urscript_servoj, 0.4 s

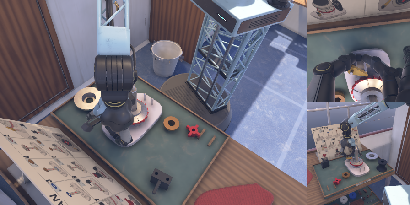R joints 2 64 51 89 119 -55 -34, 727 364 65, 6 -1 -100, 23 -97 2, 12, tips 0 -18 175, 30 108 170, 0 17 177, -30 108 170. Torso joints 584. Camera 820 709 699, -33 -51 -79, -88 47 7
servoj([0.0404, 1.1166, 0.8899, 1.5503, 2.0739, -0.9629, -0.5943])
rq_move(235)
set_thumb([0.000, -0.018, 0.175])
set_index([0.030, 0.108, 0.170])
set_middle([0.000, 0.017, 0.177])
set_ring([-0.030, 0.108, 0.170])
set_torso([0.584])

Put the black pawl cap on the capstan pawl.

servoj([0.0512, 1.0915, 0.9140, 1.5460, 2.0979, -0.9943, -0.6122])
rq_move(254)
set_thumb([0.000, -0.012, 0.173])
set_index([0.030, 0.099, 0.175])
set_middle([0.000, 0.007, 0.173])
set_ring([-0.030, 0.098, 0.175])
